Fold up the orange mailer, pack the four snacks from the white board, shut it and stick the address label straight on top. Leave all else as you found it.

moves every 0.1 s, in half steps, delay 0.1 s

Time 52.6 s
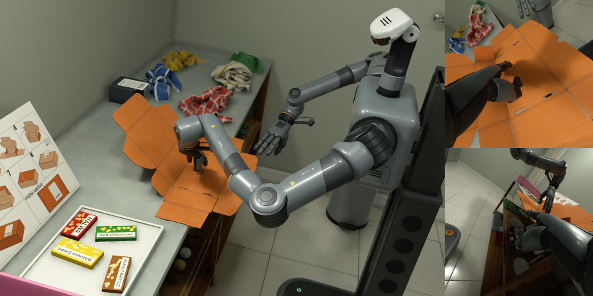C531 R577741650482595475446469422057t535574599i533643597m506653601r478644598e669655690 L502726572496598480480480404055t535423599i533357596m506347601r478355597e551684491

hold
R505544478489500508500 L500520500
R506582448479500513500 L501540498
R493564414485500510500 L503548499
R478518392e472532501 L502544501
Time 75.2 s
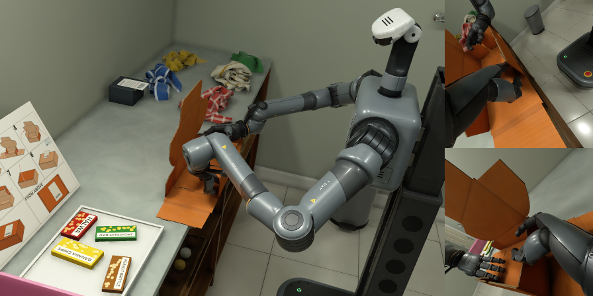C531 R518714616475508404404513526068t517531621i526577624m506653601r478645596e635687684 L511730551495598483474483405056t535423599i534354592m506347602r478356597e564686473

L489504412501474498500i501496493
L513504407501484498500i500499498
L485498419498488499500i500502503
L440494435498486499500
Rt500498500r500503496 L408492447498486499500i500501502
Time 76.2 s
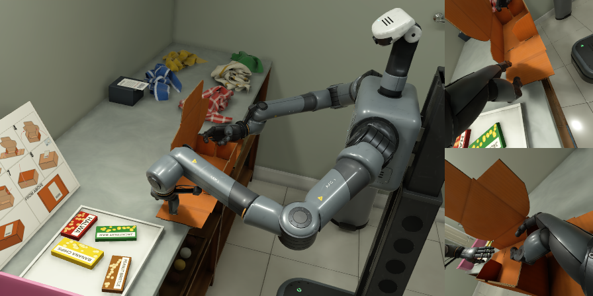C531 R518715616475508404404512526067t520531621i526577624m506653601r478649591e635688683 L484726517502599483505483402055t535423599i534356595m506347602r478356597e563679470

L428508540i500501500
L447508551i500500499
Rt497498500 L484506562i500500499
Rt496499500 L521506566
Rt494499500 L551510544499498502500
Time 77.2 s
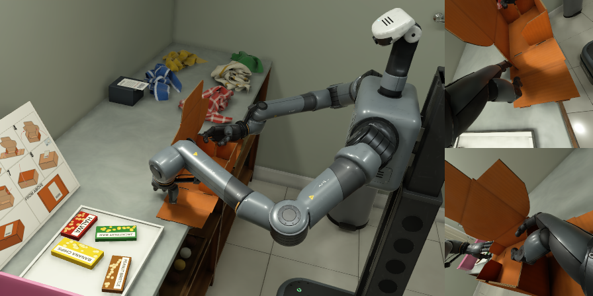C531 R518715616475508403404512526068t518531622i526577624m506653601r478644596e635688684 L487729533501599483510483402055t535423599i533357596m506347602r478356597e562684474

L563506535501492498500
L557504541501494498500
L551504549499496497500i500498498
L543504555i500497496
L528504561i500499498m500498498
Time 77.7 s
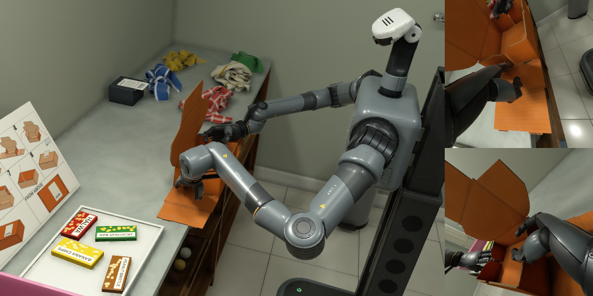C531 R518715616475508403404513526068t517531622i526577624m506653601r478644596e635687684 L504730542503598483517483403054t535423599i533358598m506348603r478356597e570687468

L511502563500502500500i501496494m500498497
L491502557500506500500i501495493m500497496
L479502546500508500500i501495494m500500499
L483504527500506500500i500498498m500501501r500498498
Li500501500r500497497
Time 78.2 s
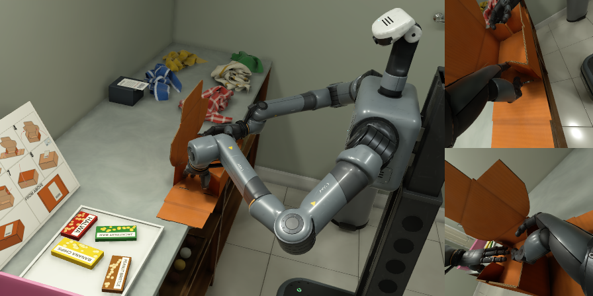C531 R518715616475508403404513526068t517531622i526577624m506653601r478644596e635687684 L507730556502598483514482403056t535423599i534355594m506346599r478357598e564689475

Li500502502r500497497
Li500499498
Li501495493r500497496
Li501495493r499495493
Li501495493
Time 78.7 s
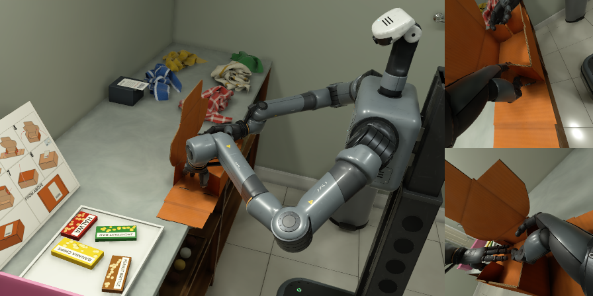C531 R518714616475508403404513526068t517531622i526578624m506653601r478644596e635687684 L507730557502598483513482402055t535423599i534355595m506347601r478354596e564690477

L495502502i501496493r499496493
Lr499496493
Lr499496493
L500480500i500499498
L508442493501496498500i500499499
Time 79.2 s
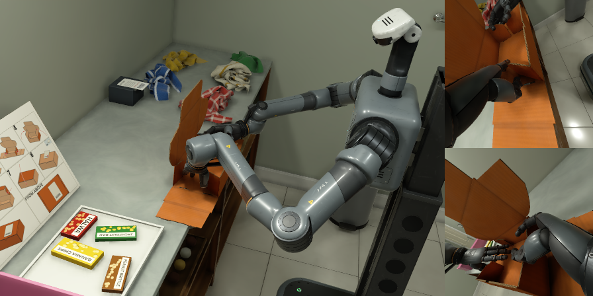C531 R518714616475508403404513526068t517531622i526578624m506653601r478644596e635687684 L507730557502598482512482402058t535423599i534351588m506347601r478352592e564689476

L509414487i500501502r499496493
L501402482500498500500i500503504r499496493
L486420456i499505507r500497495
L470460413i499505506r500502503
L471496383502500496500r501504506
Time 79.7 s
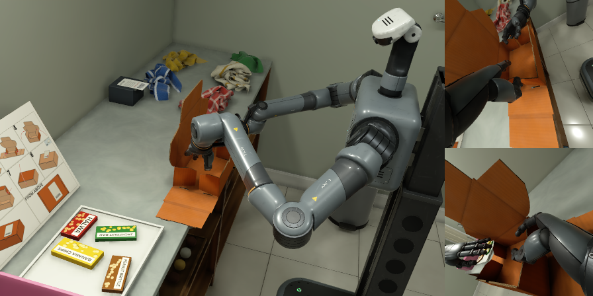C531 R518714616475508403404513526068t517531622i526578624m506653601r478644596e635687684 L508709551501599483514483402056t535423599i534354593m506347601r477348587e563682471

L481512373507500499500r501504506
L507528383515502502500
L541546401524504502500
L564560412531504501500r500500499
L572568412535504503500
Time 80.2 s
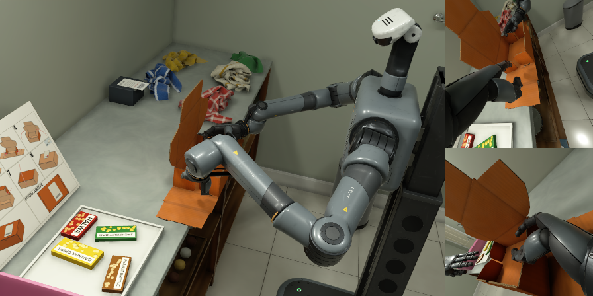C531 R518714616475508403404513526068t517531622i526578624m506653601r478644596e635687684 L509712521500600495513496401054t535423599i533357596m506347601r478354595e583680455

L570578418535504508500
L565594431531504515500r500497496
L554608448527502522500
L538614468522500526500
L517614489516500525500r500498497
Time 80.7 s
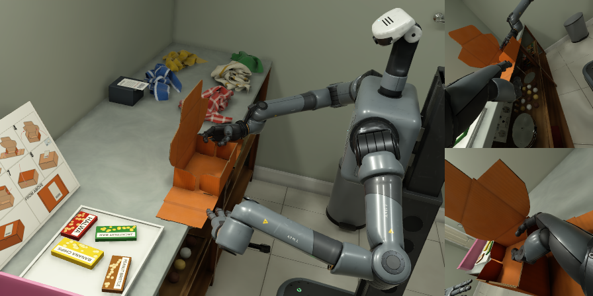C531 R518714616475508403404513526068t517531622i526578624m506653601r478644596e635687684 L527734502487596527507528404054t535423599i533357596m506347601r478355597e618693455

L492602507511498522500
L465572517506496515500
L442534523
L436498524
L449470518
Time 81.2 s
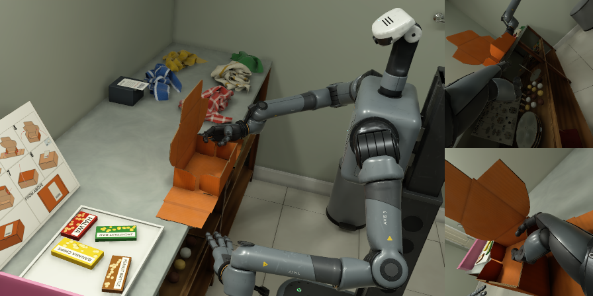C531 R518714616475508403404513526068t517531622i526578624m506653601r478644596e635687684 L523755503471589536503538408054t535423599i533357596m506347601r478356597e620704464

L464450512
L472434510499502497500
L467430509498506492500r499495493
L455430512497508489500
L447432517494510485500r500497495
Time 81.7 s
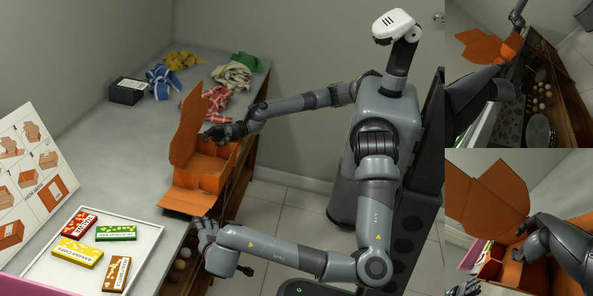C531 R518714616475508404404513526068t517531622i526578624m506653601r478644596e635687684 L513741506474590535502537407054t535423599i533357596m506347601r478355597e610702462

L450432529494512483500m500500501r500499499
L457436540494514483500m500501501
L461438549491518484500m500499500
L466440557488520484500m500498497r500501501
L472442562487520486500m500495494
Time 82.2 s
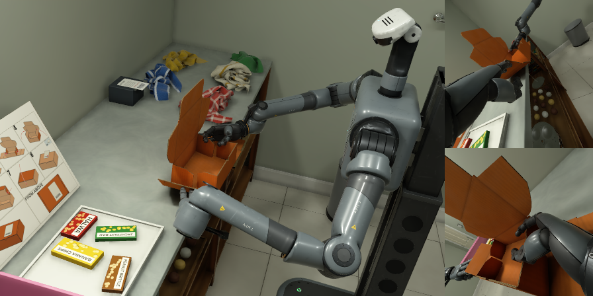C531 R518714616475508404404513526068t517531622i526578624m506653601r478644596e635687684 L502723514492595531495531405053t535423599i533357596m506350604r478353594e587694462

L480448569486520488500m500494492r500502502
L490456577487520495500m500493491r500502502
L499466580489516499500m500495494r500501501
L509482583491508500500m500499499
L514504583493502501500m500504505e483502518
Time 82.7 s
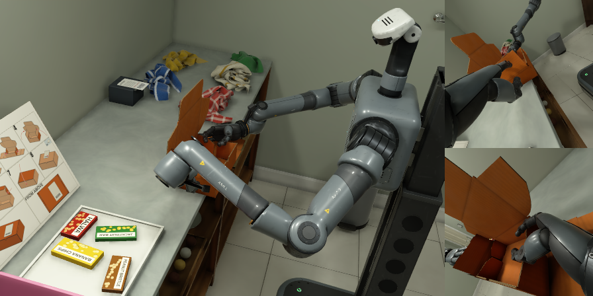C531 R518715616475508404404513526068t517531622i526578624m506653601r478645596e635687684 L500709532504598520480520404057t535423599i533357596m506342596r478356597e568687469

L516528579492500502500m500507508
L513534560m500508509
L504522530497500501500m500510511
Lm500510510
hold
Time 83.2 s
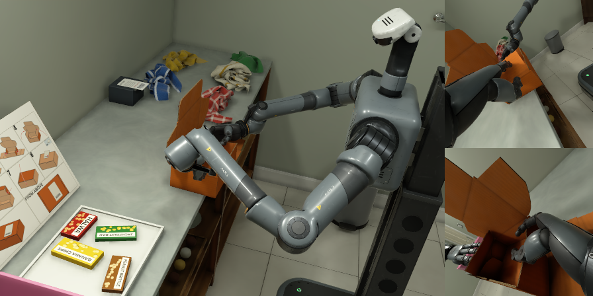C531 R518714616475508404404513526068t517531622i526578624m506653601r478645596e635687684 L503713548503599515479515403054t535423599i533357596m506348602r478356597e566689474

L495508502m500504504
Lm500499499
L492506510496502500500t493533521i496533524m500557520r505548524
L486504526496506500500t487566525i494551528m500580513r505551524
L482502536496508500500t484560520i495544521m500575505
